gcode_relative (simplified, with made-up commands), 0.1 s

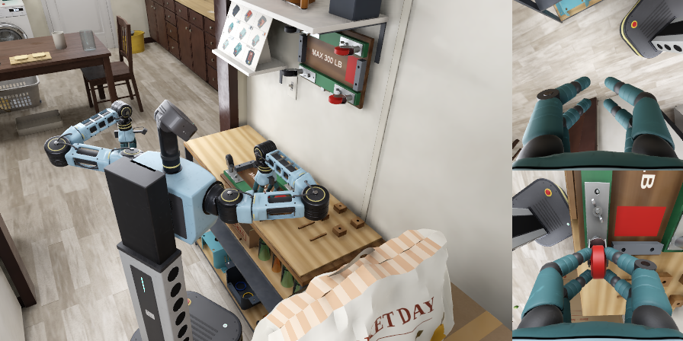R 351 -200 123, 3 -1 -100, 90 -44 4, 12, tips 18 -13 129, 19 15 131, -19 15 130, -19 -14 130. L 231 449 164, 0 0 -100, -75 -66 0, 19, tips 18 17 131, 19 -18 131, -19 -18 131, -19 17 131. Base. Camera -752 -855 1129, 70 44 -57, 54 -84 1

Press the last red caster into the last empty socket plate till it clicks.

T1 G91 G1 X-0.3 Y0.1 Z-2.7 A0.0 B0.0 C0.0 S0.0
T2 G91 G1 X-0.5 Y0.2 Z0.1 A0.0 B0.0 C0.0 S18.3
